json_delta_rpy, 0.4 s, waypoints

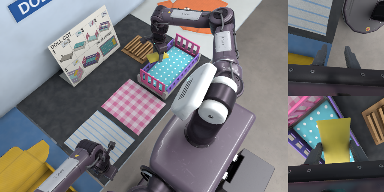R 496 -470 182, 0 1 -100, 86 -50 -1, 63. L 305 177 138, 0 0 -100, -99 -15 0, 40. Base. Camera 33 268 1203, 31 -41 -86, -79 -61 0

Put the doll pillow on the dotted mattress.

{"right": {"position": {"x": -12.3, "y": -33.5, "z": 9.0}, "rotation": {"roll": 0.4, "pitch": 1.8, "yaw": 21.9}, "grip": 0.47}, "left": {"position": {"x": -0.5, "y": 0.3, "z": 0.1}, "rotation": {"roll": -0.1, "pitch": 0.0, "yaw": 0.0}}, "base": {"forward": 0.1, "left": -0.3, "turn_left": 0.0}}
